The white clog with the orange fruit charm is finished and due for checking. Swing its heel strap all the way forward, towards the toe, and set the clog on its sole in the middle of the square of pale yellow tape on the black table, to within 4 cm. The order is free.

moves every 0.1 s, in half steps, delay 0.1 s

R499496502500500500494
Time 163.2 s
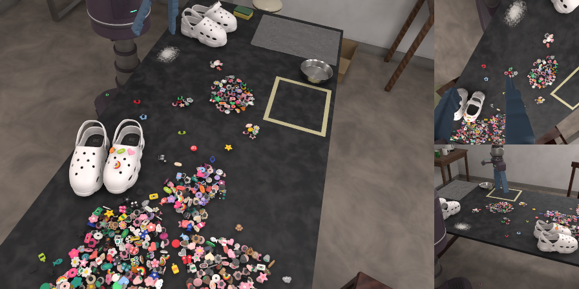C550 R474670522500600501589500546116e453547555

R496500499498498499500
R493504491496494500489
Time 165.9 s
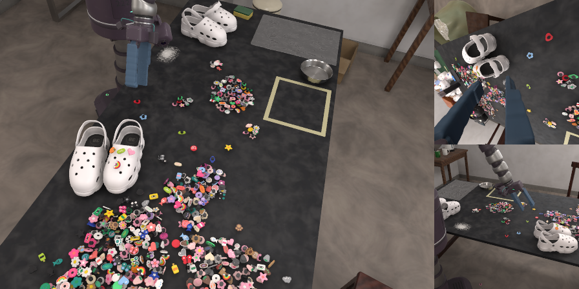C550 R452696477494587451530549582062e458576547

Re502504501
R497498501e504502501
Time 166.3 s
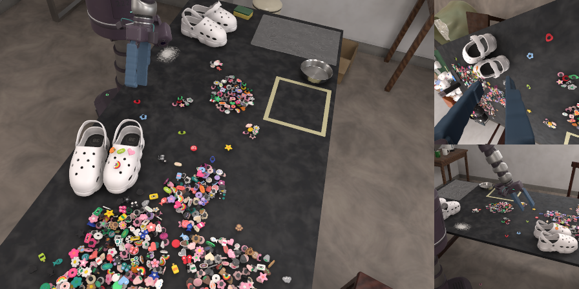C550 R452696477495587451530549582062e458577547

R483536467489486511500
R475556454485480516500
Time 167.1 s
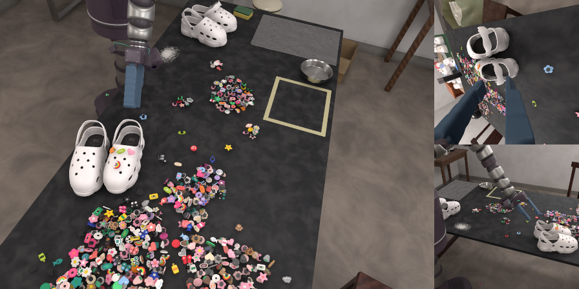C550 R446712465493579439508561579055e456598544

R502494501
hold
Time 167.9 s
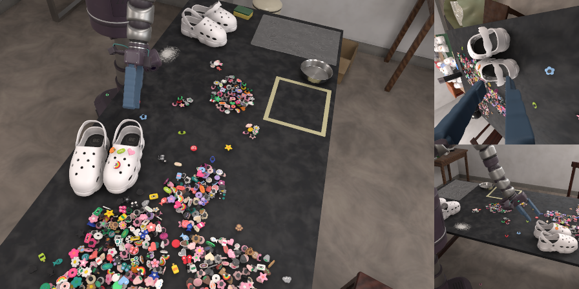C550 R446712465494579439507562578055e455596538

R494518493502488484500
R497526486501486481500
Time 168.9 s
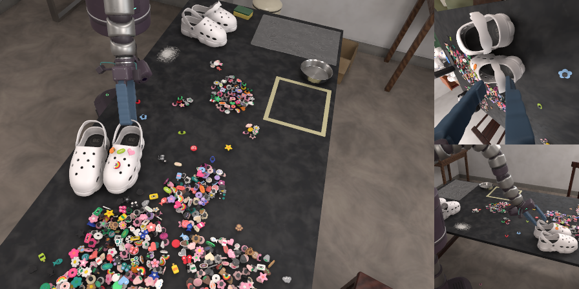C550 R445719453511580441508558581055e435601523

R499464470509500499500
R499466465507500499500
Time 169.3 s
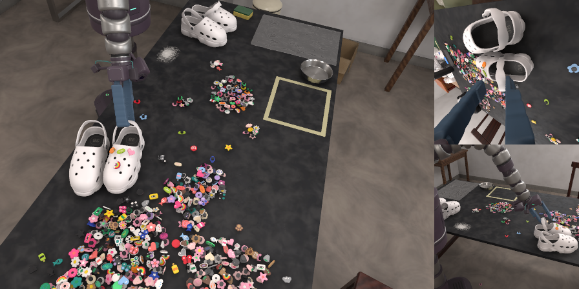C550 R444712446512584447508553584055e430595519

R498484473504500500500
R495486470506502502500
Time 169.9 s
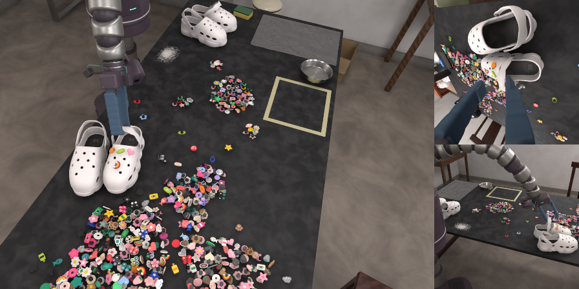C550 R442709436512588454509545589055e427597515

R498508445509502504500
R497514460507502503500
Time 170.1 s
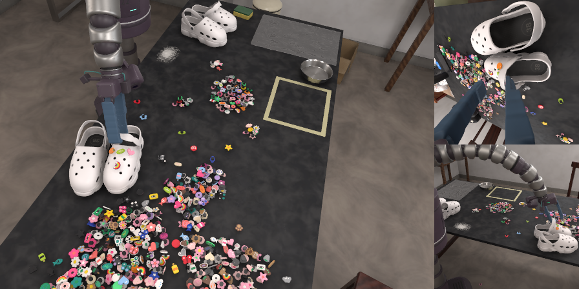C550 R442711429510591459509540591055e429602511

R500510468503502503500e503554477
R501512477501502503500e500552485
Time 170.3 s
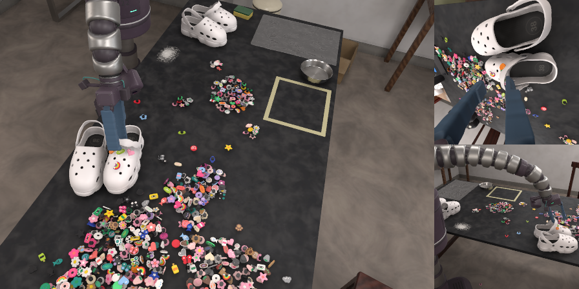C550 R442712425509592463509536593055e430610507

R501510486500502500500
R501500496
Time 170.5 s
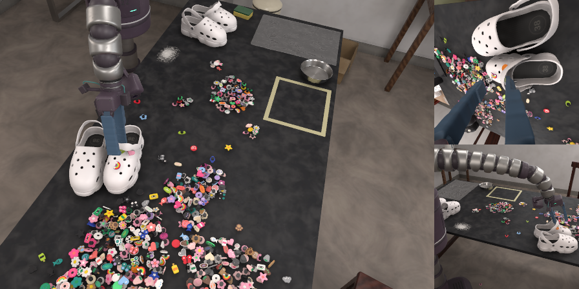C550 R442714423507593464509535593055e430616505

R501490509497500501500
R499474523499498502500
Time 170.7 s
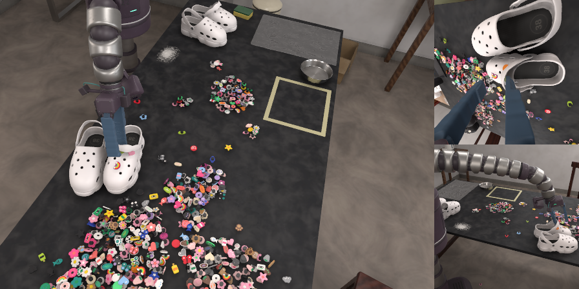C550 R442714422507593464509535593055e430618505

R501462539502498505500
R501462550504494512500
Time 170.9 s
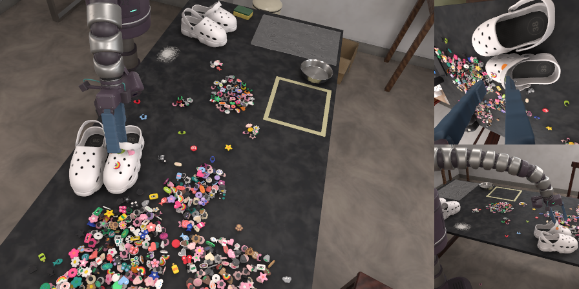C550 R441711425507593463508536593055e430612506

R501474556509490521500
R501488556512488529495
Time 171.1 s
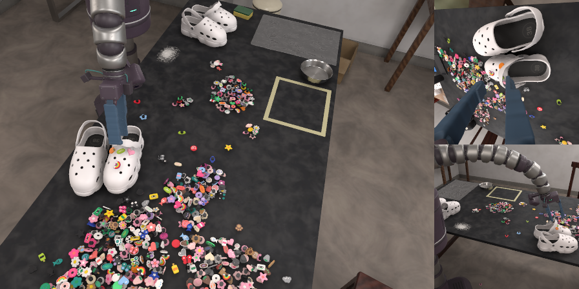C550 R442708431503593464504535593055e432604508

R503494553514486534500
R501506552514484534491
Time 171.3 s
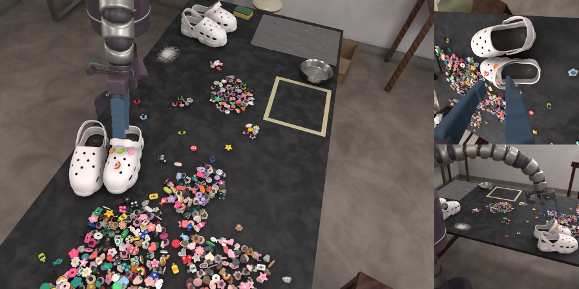C550 R442707437495595468496532595051e436600511

R502518548514484534500
R503524546514486536496
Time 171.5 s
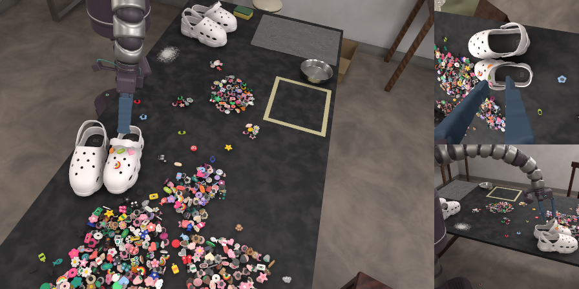C550 R442708442486595472486526596045e442600512

R504528545514486536500
R504526543512484535495
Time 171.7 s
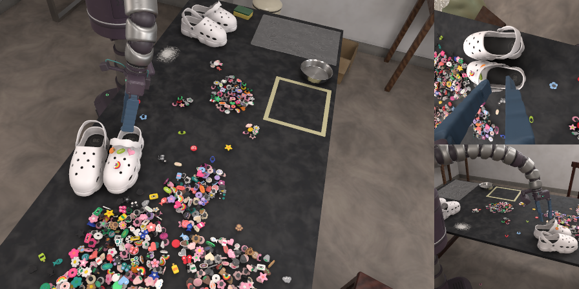C550 R442712447475594476478519596041e448603513

R504526543512484535500
R504528543513484533500
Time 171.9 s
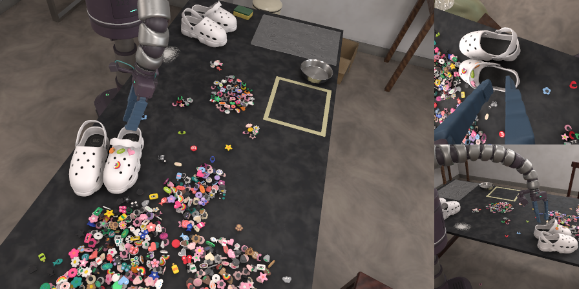C550 R443715451465591478470512595037e455607515

R503526540511486532500
R504520532507488526500
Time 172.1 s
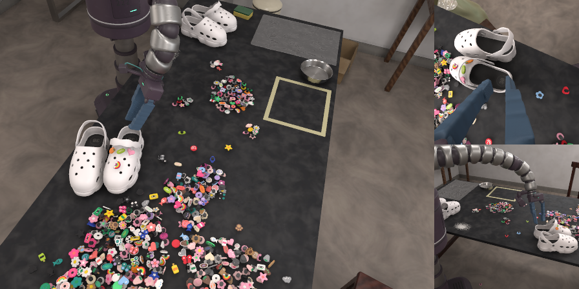C550 R443718455456587480464503593037e461613517

R502514527505492519500
R501504513504496512497
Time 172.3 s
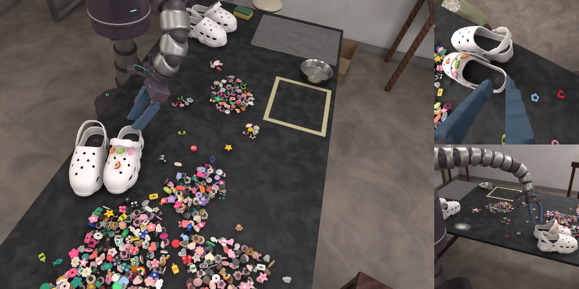C550 R444720459449584480460497592037e466619519

R500500506
R497500503
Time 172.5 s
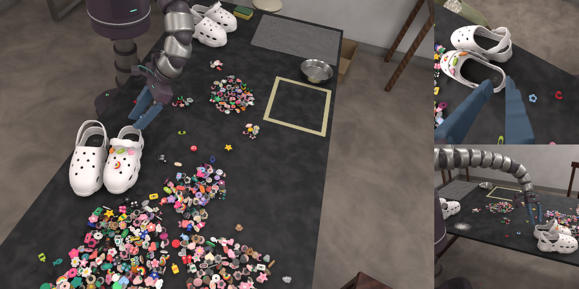C550 R444721460446582481459495591034e468622520

hold
hold
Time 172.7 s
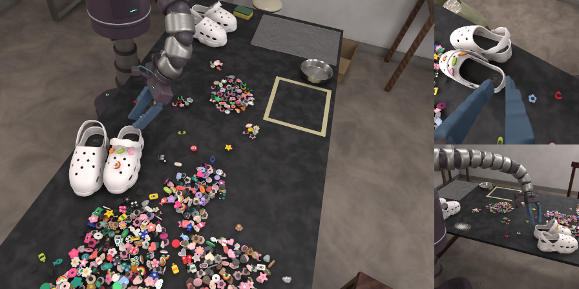C550 R444721460446582481459494591034e468623520

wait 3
R499496502
R499494504
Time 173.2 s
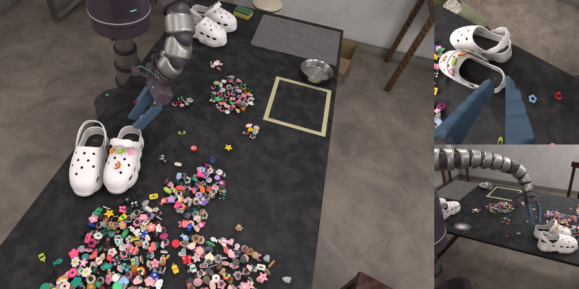C550 R444721460446582481459495591034e468623520

hold
hold
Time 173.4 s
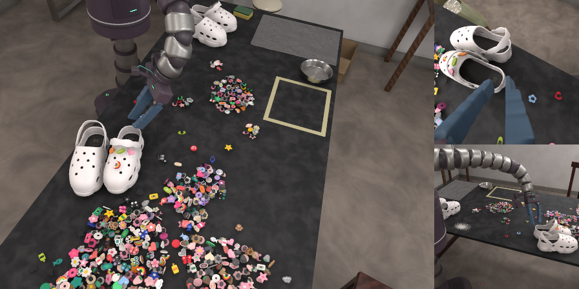C550 R444721460446582480459495591034e468622520

hold
R498492495498502495506
R496486488496504488511
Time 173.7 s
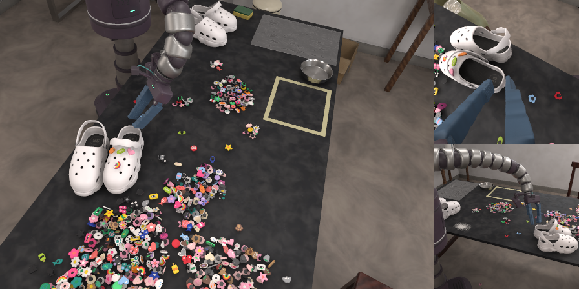C550 R444721460446582481459495591034e468622520

R494476478494510478500
R495470470492514471507
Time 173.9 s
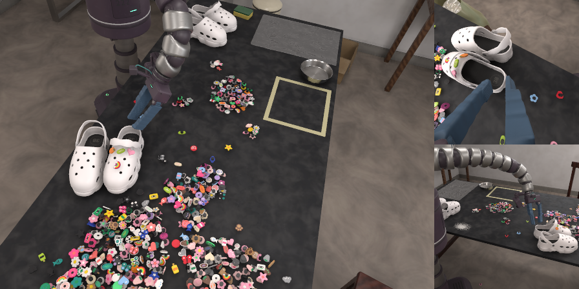C550 R443720458449584480460498592044e466619519

R494466465491514468500
R491468464489514468504
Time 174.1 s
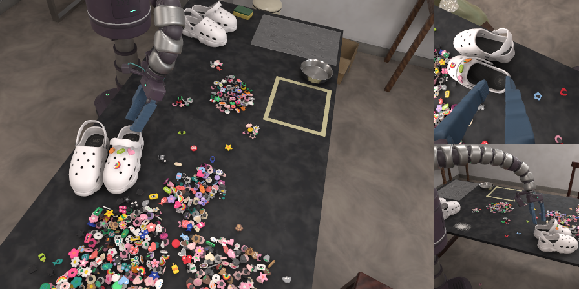C550 R443717455457588480465504594050e461613517

R493464463488516465500
R494466465490516466500
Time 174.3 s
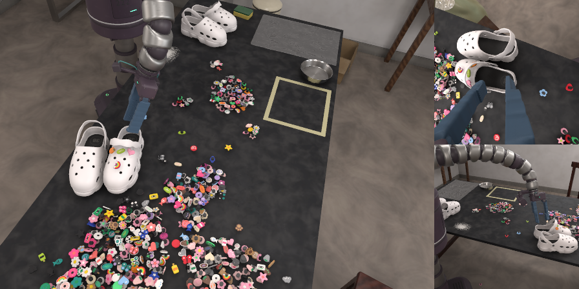C550 R442714451466591478471512595054e455608515

R496470462489514468500
R497476458489514468500
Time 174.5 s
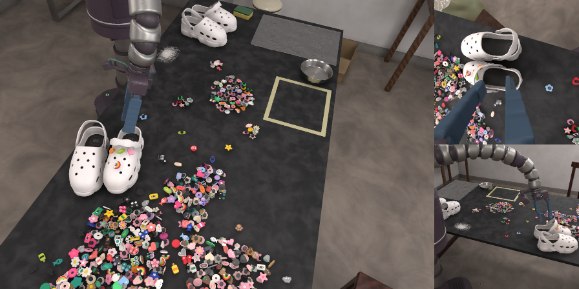C550 R442711447476594477479518596054e449603513

R498484456490514466500
R498492456490514466500
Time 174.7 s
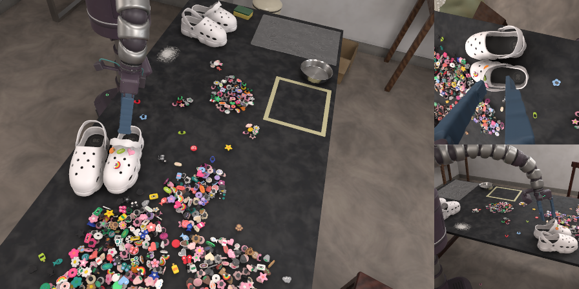C550 R441708442486595474487524596054e442600512

R499498454488514470500
R501504455489512474500
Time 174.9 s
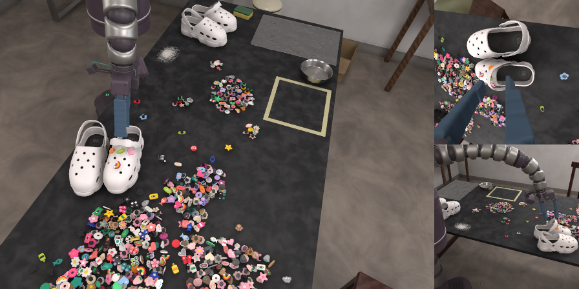C550 R441708438496596472495528596054e436601510

R502508458491508479500
R499510465495504485500
